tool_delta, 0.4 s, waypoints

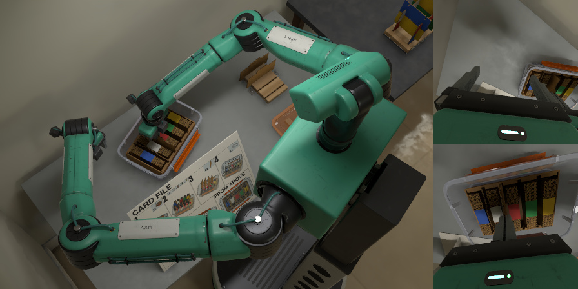R -155 1631 772, 0 100 0, 49 0 87, 2. L -340 1548 641, 1 100 0, 48 0 88, 110. Base. Camera 1749, 3 91 41, 100 -3 0

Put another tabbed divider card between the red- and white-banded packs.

R500500532500500500498 L501500501500500500500 B500499500
